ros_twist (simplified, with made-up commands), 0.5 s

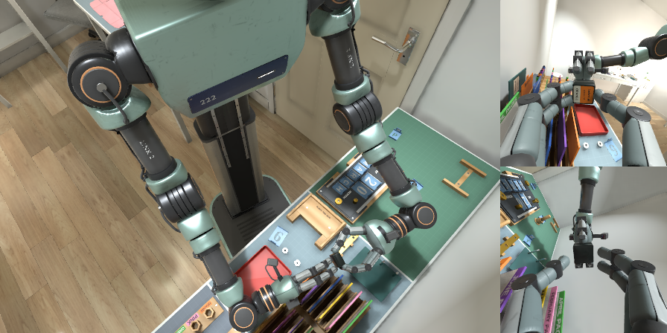R 481 25 229, 1 100 2, 26 -2 97, 41, tips 0 -30 145, 12 28 147, -12 28 147. L 480 72 230, 0 -100 0, -97 0 26, 27, tips 0 22 145, 12 -22 146, -12 -22 146. Base. Camera 591 -154 1069, -48 15 -87, 45 89 -10

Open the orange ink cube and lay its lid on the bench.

right_twist: {linear: {x: -0.001, y: 0.038, z: -0.001}, angular: {x: 0.04, y: -0.01, z: -0.02}}
right_gripper: {position: 0.041}
right_thumb: {thumb_x: 0.000, thumb_y: 0.000, thumb_z: 0.000}
right_index: {index_x: 0.000, index_y: 0.000, index_z: 0.000}
right_middle: {middle_x: 0.000, middle_y: 0.000, middle_z: 0.000}
left_twist: {linear: {x: 0.000, y: 0.001, z: 0.000}, angular: {x: 0.00, y: 0.00, z: 0.00}}
left_gripper: {position: 0.012}
left_thumb: {thumb_x: 0.000, thumb_y: 0.000, thumb_z: 0.000}
left_index: {index_x: 0.000, index_y: 0.000, index_z: 0.000}
left_middle: {middle_x: 0.000, middle_y: 0.000, middle_z: 0.000}
cmd_vel: {linear: {x: 0.000, y: 0.000}, angular: {z: 0.000}}
